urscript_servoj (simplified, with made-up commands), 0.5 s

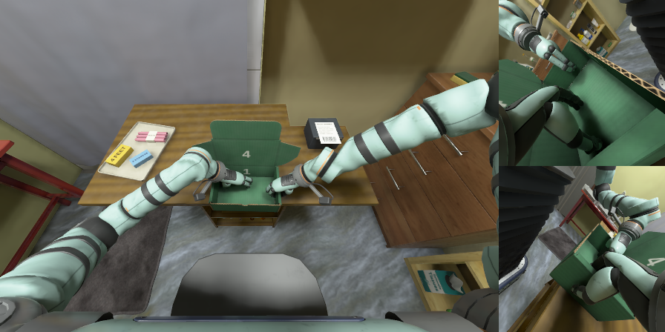R joints 106 53 -131 120 30 0 46, 367 -95 794, 0 3 -100, 2 100 3, 3, tips 13 32 102, 14 48 104, 4 48 104. L joints 35 33 -40 112 78 -82 -9, 411 44 774, 14 0 -99, -6 100 -1, 65, tips 11 -1 104, 17 -78 105, 4 -78 105. Torso joints 210. Base. Head 0 48. Camera 153 -1 1318, 54 0 -84, 0 -100 0
right: servoj([1.8466, 0.9270, -2.2793, 2.0902, 0.5286, -0.0033, 0.7973])
right: rq_move(244)
right: set_thumb([0.013, 0.032, 0.102])
right: set_index([0.014, 0.048, 0.104])
right: set_middle([0.004, 0.048, 0.104])
left: servoj([0.6106, 0.5736, -0.6927, 1.9515, 1.3689, -1.4227, -0.1638])
left: rq_move(50)
left: set_thumb([0.011, -0.001, 0.104])
left: set_index([0.017, -0.078, 0.105])
left: set_middle([0.004, -0.078, 0.105])
set_torso([0.210])
set_base([0.000, 0.000, 0.0000])
set_head([-0.0012, 0.8383])

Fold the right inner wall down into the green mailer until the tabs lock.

right: servoj([1.9790, 0.7862, -2.3769, 2.0683, 0.6141, -0.0388, 0.8706])
right: rq_move(255)
right: set_thumb([0.017, 0.057, 0.089])
right: set_index([0.017, 0.032, 0.096])
right: set_middle([0.004, 0.040, 0.100])
left: servoj([0.6168, 0.5634, -0.6823, 1.9304, 1.3779, -1.4434, -0.1717])
left: rq_move(51)
left: set_thumb([0.013, -0.001, 0.104])
left: set_index([0.018, -0.077, 0.106])
set_base([0.000, 0.000, -0.0002])
